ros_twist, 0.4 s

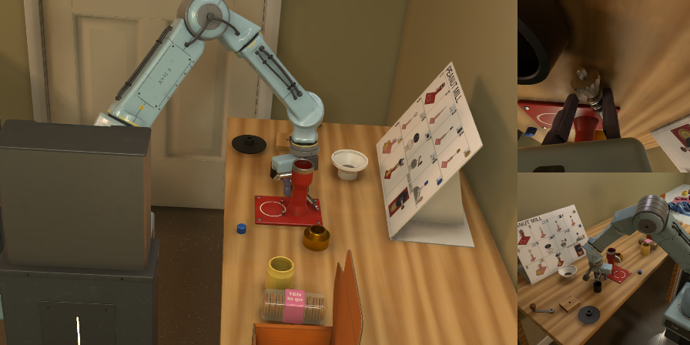R 225 -462 14, -16 -7 -98, 40 -92 0, 38. Camera -1380 -253 1064, 84 -5 -53, -1 -100 7

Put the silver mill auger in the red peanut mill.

twist: {linear: {x: 0.001, y: 0.001, z: 0.000}, angular: {x: 0.00, y: 0.00, z: 0.00}}
gripper: {position: 0.001}
